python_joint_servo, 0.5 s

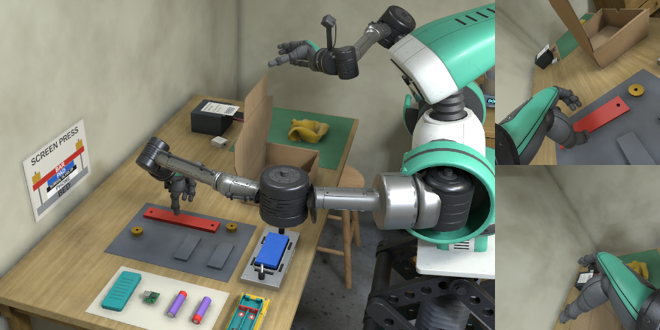R joints 141 51 -103 135 -134 115 -2, 500 -208 362, 96 3 -29, 4 -100 4, 96, tips 15 -12 123, 21 106 124, 4 106 125, -13 107 122, -28 104 102. L joints 99 20 -91 40 126 -76 -75, 650 104 56, 0 0 -100, 0 100 0, 49, tips 15 -15 124, 24 -78 125, 6 -79 125, -10 -40 66, -21 -39 59. Torso joints 188. Base. Camera 166 1113 826, 26 -82 -51, -95 -31 2
right.servo_j([2.469, 0.886, -1.803, 2.356, -2.336, 2.004, -0.037])
right.gripper.move(0.096)
right.move_thumb(0.015, -0.012, 0.123)
right.move_index(0.021, 0.106, 0.124)
right.move_middle(0.004, 0.106, 0.125)
right.move_ring(-0.013, 0.107, 0.122)
right.move_little(-0.028, 0.104, 0.102)
left.servo_j([1.725, 0.351, -1.594, 0.699, 2.202, -1.320, -1.318])
left.gripper.move(0.049)
left.move_thumb(0.015, -0.015, 0.124)
left.move_index(0.024, -0.078, 0.125)
left.move_middle(0.006, -0.079, 0.125)
left.move_ring(-0.010, -0.040, 0.066)
left.move_little(-0.021, -0.039, 0.059)
torso.move(0.188)
base.move(0.000, 0.000, 0.000)

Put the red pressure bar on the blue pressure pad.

right.servo_j([2.468, 0.886, -1.804, 2.355, -2.337, 2.002, -0.038])
left.servo_j([1.724, 0.348, -1.594, 0.693, 2.202, -1.321, -1.320])
left.move_index(0.024, -0.079, 0.125)
left.move_little(-0.021, -0.039, 0.058)
